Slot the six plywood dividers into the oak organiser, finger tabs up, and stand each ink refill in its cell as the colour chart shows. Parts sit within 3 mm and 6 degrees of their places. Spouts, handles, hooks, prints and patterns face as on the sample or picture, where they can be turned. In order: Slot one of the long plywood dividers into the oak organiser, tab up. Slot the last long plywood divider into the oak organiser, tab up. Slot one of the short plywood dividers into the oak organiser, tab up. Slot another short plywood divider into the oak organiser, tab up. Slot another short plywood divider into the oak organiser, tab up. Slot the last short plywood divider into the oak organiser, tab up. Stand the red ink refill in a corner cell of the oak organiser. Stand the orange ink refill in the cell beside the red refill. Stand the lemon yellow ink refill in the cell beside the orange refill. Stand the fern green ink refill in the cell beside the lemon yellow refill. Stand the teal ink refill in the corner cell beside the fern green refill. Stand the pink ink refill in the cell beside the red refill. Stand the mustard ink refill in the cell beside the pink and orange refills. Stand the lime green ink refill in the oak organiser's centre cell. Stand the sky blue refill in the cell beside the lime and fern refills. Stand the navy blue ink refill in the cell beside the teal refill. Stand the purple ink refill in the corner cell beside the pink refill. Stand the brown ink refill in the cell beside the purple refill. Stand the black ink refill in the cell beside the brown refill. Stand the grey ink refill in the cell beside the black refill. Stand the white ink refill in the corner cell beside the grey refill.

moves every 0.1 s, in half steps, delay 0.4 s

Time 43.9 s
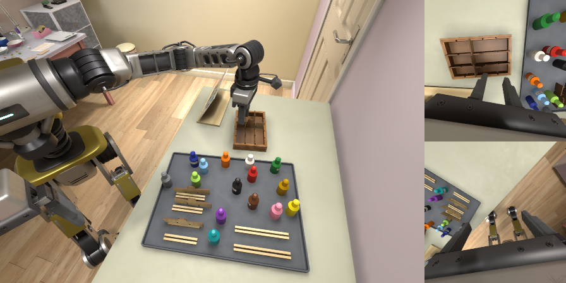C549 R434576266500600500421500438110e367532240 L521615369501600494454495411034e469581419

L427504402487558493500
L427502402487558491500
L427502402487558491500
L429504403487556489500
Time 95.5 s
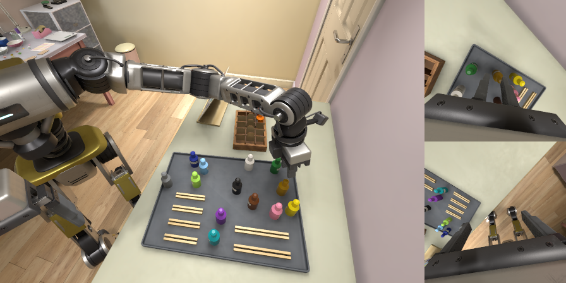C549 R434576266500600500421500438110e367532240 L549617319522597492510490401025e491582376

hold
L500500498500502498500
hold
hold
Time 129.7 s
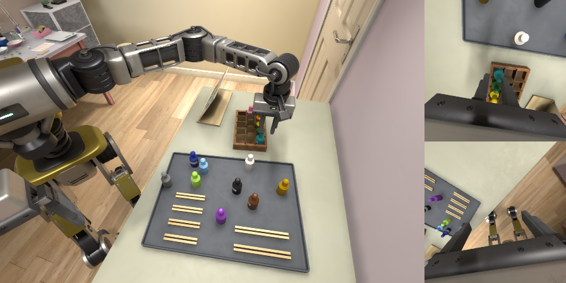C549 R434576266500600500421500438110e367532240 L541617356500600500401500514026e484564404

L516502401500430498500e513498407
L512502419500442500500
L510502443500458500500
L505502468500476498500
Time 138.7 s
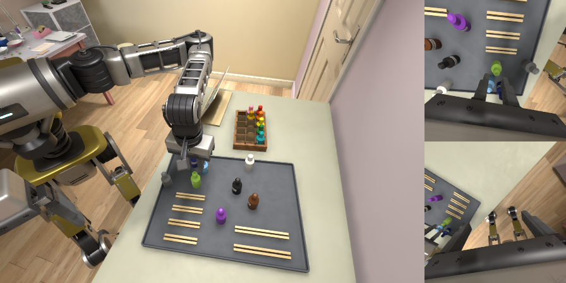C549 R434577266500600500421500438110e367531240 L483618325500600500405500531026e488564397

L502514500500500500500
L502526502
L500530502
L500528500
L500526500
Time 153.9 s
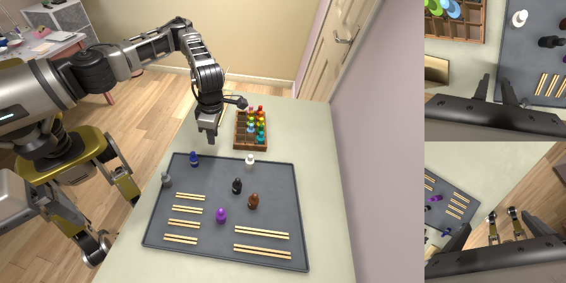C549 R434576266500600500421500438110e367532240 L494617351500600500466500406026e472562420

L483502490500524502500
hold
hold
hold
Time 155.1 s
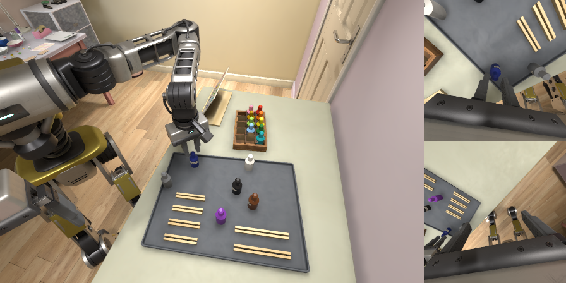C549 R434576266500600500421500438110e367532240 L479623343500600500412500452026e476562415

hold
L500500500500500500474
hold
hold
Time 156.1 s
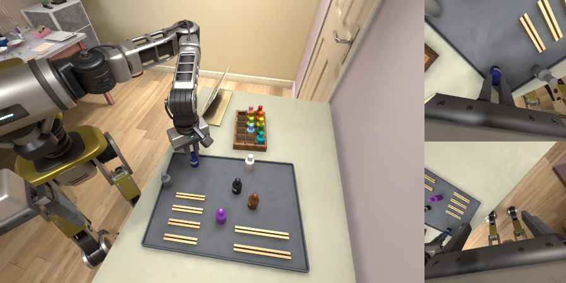C549 R434576266500600500421500438110e367532240 L479627343500600500412500452015e477562415

L519414508500518500500
L539426516500536500500
L566456526502560500500e495506508
L585486536502580500500e493506509
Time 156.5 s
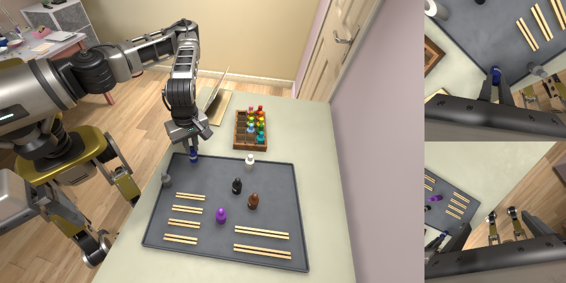C549 R434576266500600500421500438110e367532240 L479617343500600500412500452015e476562415

L595500539500590502500e495502508
L599500540500592500500e500498502
L598500542500594498500e506500497
L598500542500594498500
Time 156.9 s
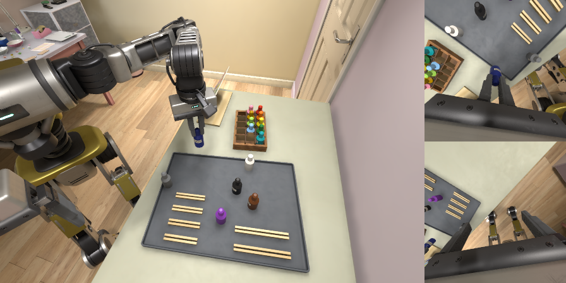C549 R434576266500600500421500438110e367532240 L488602347500600500403500478015e475562416

L597502540500592498500
L589502535500586500500
L568512527502564498500
L543522516502540498500
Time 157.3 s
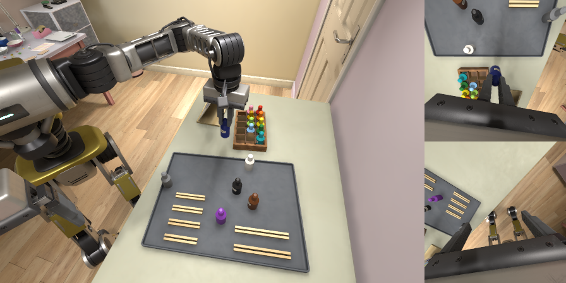C549 R434576266500600500421500438110e367532240 L509602355499600500410499544015e475562417

L519516508500520498500
L506506501
hold
hold
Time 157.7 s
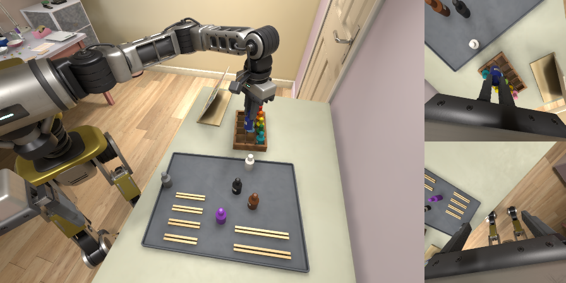C549 R434576266500600500421500438110e367532240 L527603363500600500451500587015e478562414

hold
hold
L500520500
L500542500
L498548502
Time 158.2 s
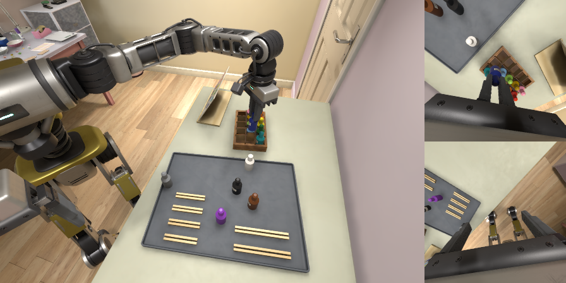C549 R434576266500600500421500438110e367532240 L530605364500600500458500591015e478562413

L498546500
L500542500
L500540500
L500536500
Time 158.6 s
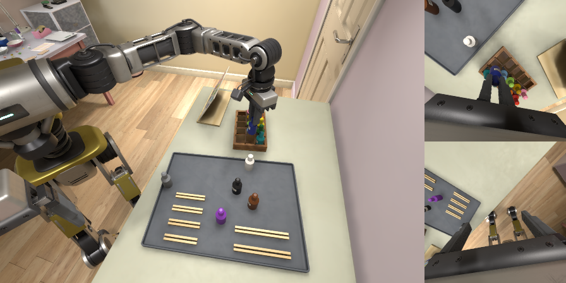C549 R434576266500600500421500438110e367532240 L530611364500600500458500591015e478562414

L500532500
L500528500
L500522500
L500512500
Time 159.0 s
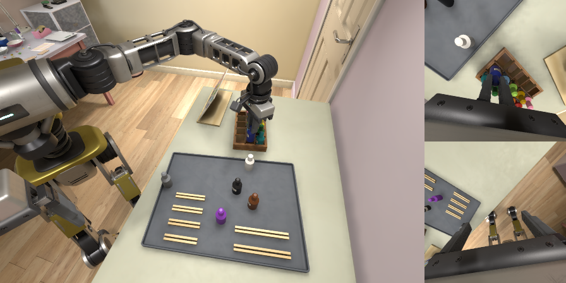C549 R434576266500600500421500438110e367532240 L530620364500600500458500591015e477562414

hold
hold
L500500500500500500511
hold
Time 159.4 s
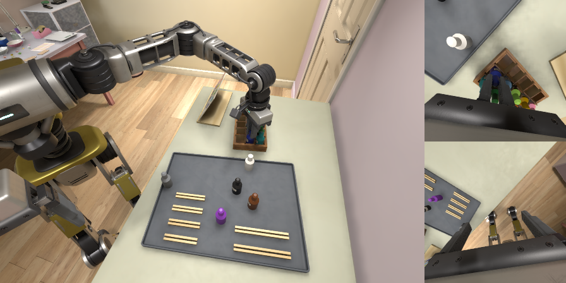C549 R434576266500600500421500438110e367532240 L530626364500600500458500591015e478563414

hold
hold
L500496500
L500478500
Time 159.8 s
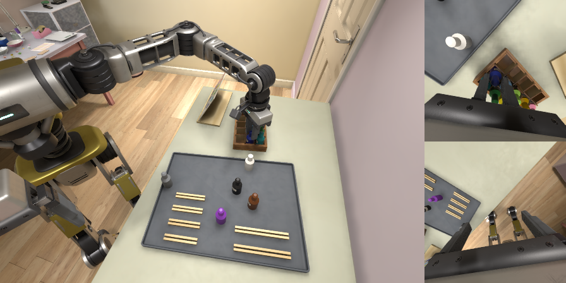C549 R434576266500600500421500438110e367532240 L530626364501600500458500591025e478563414

L498460496500502500500
L487456471500512502500
L476462439500522502500
L466478414500530500500
L459494404500534500500
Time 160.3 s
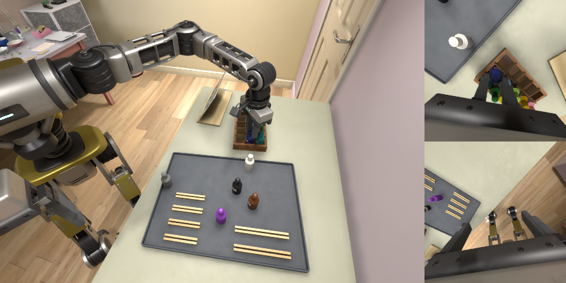C549 R434576266500600500421500438110e367532240 L530623364501600500458500591026e477563414

L456504399500536500500
Re502500500 L458506397500538500500e534500439
L458504397500538500500
L458500397500536500500
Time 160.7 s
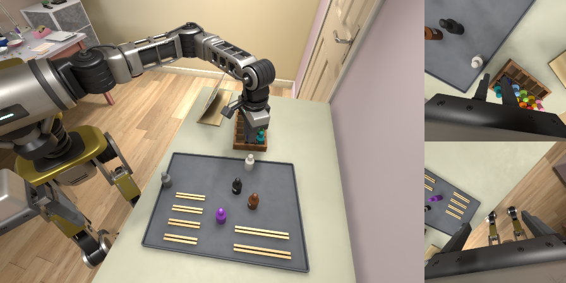C549 R434576266500600500421500438110e367532240 L524616350500600500476500597026e481563410

L458504397500536502500
L458504397498536500500
L459504402498536500500
L463504410500534500500
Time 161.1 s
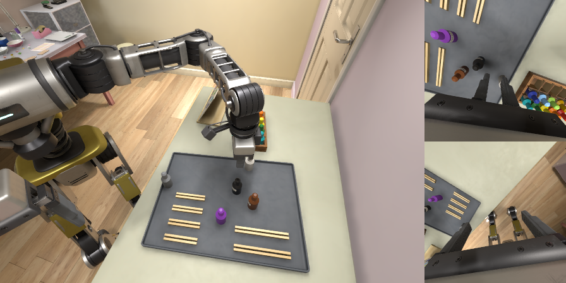C549 R434576266500600500421500438110e367532240 L514617327500600500504500600026e488564397

L471502431500524500500
L478502454498516500500
L490500477498508500500
hold
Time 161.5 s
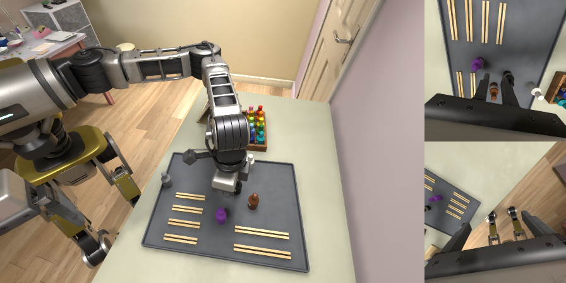C549 R434576266500600500421500438110e367532240 L505618305500600500531500595026e493565379

L502500500500500500500
hold
L500502500
L500512498e500498496
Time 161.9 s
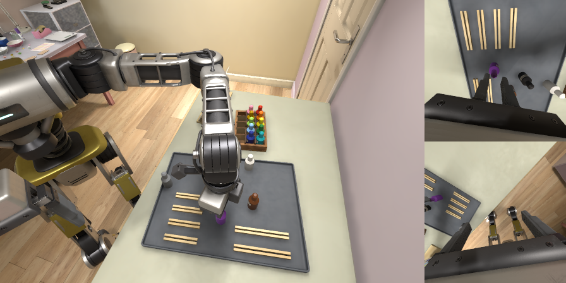C549 R434576266500600500421500438110e367532240 L501618297501600500541500591026e494566369

L500524496e500498498
L500528496e500504498
L500528498e500510498
L500526500
L500522500
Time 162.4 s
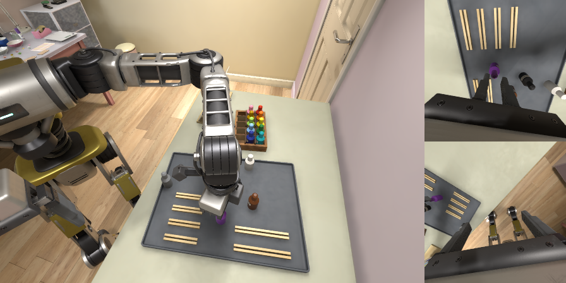C549 R434576266500600500421500438110e367532240 L501620296501600500541500591026e494565368

L500514500
hold
hold
hold
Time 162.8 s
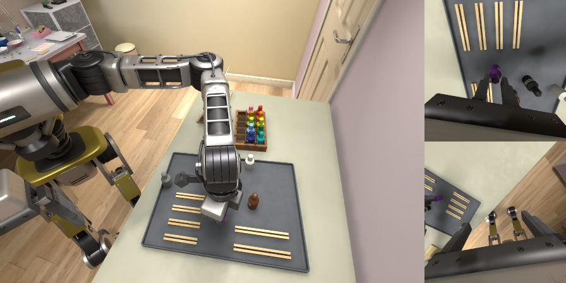C549 R434576266500600500421500438110e367533240 L502626296500600500541500591026e494567368

L498500500500500500474
hold
hold
hold
L500486500
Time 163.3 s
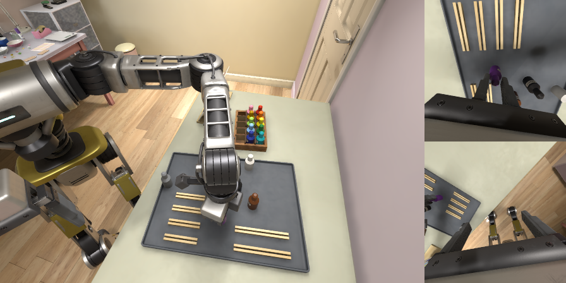C549 R434576266500600500421500438110e367533240 L502627296501600500541500591026e494568368

L500462500
L502436500
L500414500
L504410517500494500500
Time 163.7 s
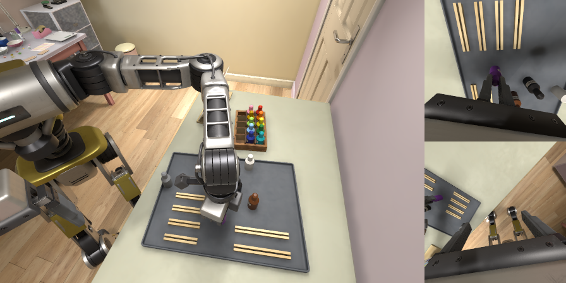C549 R434576266500600500421500438110e367533240 L501627296500600500541500591015e494568368

L511422547500482502500
L518448580500470502500
L524478603500462500500
L527496615502456500500
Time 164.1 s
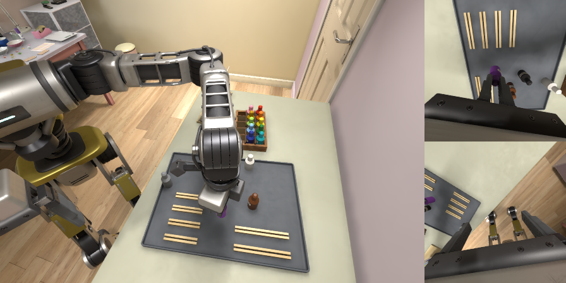C549 R434576266500600500421500438110e367533240 L501611296501600500540500592015e494563368

L527500619502454500500
L527500619502454500500
L529500619502456500500
L529500619500456500500
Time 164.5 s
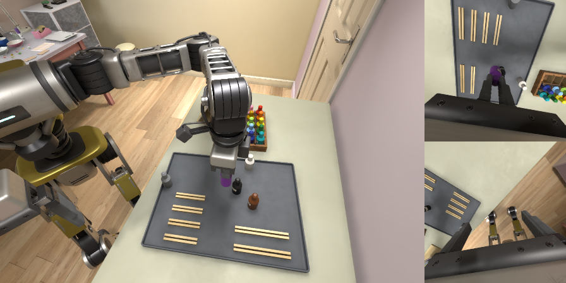C549 R434576266500600500421500438110e367533240 L506602315500600499517500599015e492561382

L526500621500454500500
L526500621502454500500
L529500619502456500500e450510559
Re500502500 L529498617502456498500e453514550
